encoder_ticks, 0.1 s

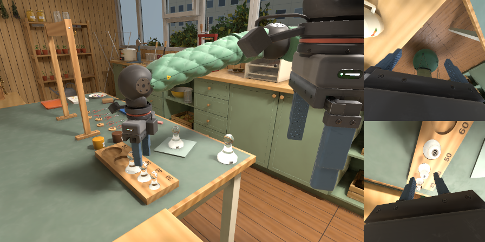R joints 100 19 -108 70 -76 79 -131, 951 -36 95, 0 0 -100, 0 -100 0, 46. L joints 103 50 -85 123 105 -98 74, 619 170 268, 0 0 -100, 0 -100 0, 110. Torso joints 545. Camera 717 445 406, 22 -90 -36, -97 -24 -1
3189,2262,815,2849,1182,2946,557,46,3223,2616,1081,3442,3242,933,2889,110,545

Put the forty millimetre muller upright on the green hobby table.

3186,2261,814,2848,1181,2944,556,46,3223,2616,1081,3442,3242,933,2889,110,545
